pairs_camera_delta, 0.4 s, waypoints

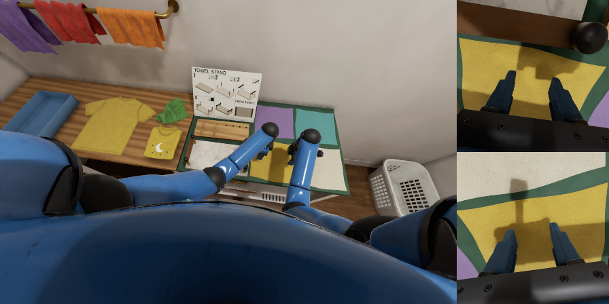R 344 36 838, 0 44 90, -20 88 -43, 50. L 177 7 852, 0 44 90, 19 -88 43, 50. Base. Head 8 64. Camera 824, 0 -44 -90

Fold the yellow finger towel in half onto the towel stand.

R: position x=+2 y=+19 z=+34 rotation rx=+0.1 ry=-0.1 rz=+0.1 | L: position x=+2 y=+17 z=+38 rotation rx=+0.0 ry=+0.2 rz=+0.5 | base forward=+0 left=+0 turn_left=+0.0
